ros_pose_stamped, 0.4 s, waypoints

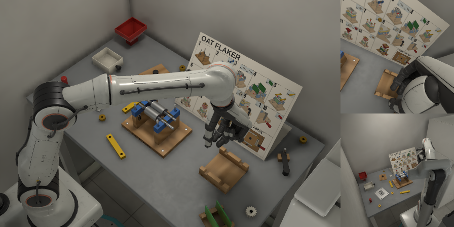R 513 -313 1042, -41 5 -91, 89 -21 -41, 18, tips 21 47 177, 34 86 178, 9 86 178, -14 57 93, -30 56 85. Base. Camera -110 -724 2101, 45 43 -78, 67 -74 -2
pose: {position: {x: 0.5130, y: -0.3127, z: 1.0421}, orientation: {x: -0.763, y: -0.611, z: 0.146, w: 0.153}}
gripper: {position: 0.0175}
thumb: {thumb_x: 0.0210, thumb_y: 0.0472, thumb_z: 0.1765}
index: {index_x: 0.0336, index_y: 0.0861, index_z: 0.1779}
middle: {middle_x: 0.0089, middle_y: 0.0859, middle_z: 0.1781}
ring: {ring_x: -0.0138, ring_y: 0.0570, ring_z: 0.0935}
little: {little_x: -0.0299, little_y: 0.0558, little_z: 0.0846}
base: {forward: 0.0000, left: 0.0000, turn_left: 0.000}

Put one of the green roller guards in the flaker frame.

pose: {position: {x: 0.4511, y: -0.4444, z: 1.0343}, orientation: {x: -0.805, y: -0.587, z: 0.060, w: 0.061}}
gripper: {position: 0.0178}
thumb: {thumb_x: 0.0210, thumb_y: 0.0469, thumb_z: 0.1766}
index: {index_x: 0.0333, index_y: 0.0859, index_z: 0.1780}
middle: {middle_x: 0.0089, middle_y: 0.0861, middle_z: 0.1782}
ring: {ring_x: -0.0139, ring_y: 0.0571, ring_z: 0.0938}
little: {little_x: -0.0303, little_y: 0.0558, little_z: 0.0847}
base: {forward: 0.0000, left: 0.0002, turn_left: 0.000}
